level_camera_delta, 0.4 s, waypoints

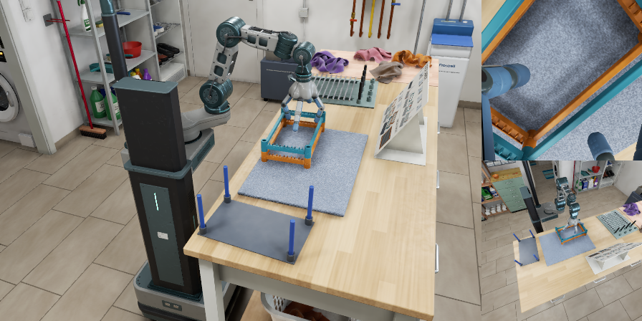R 214 785 1503, 2 100 0, 94 -1 -34, 92, tips 0 -56 158, 124 0 138, 0 55 158, -124 0 138. Base. Camera 1812, -2 55 84, 100 4 0

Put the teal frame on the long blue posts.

R461500514500500501501t500500500i500500500m500500500r501500501 B500500500
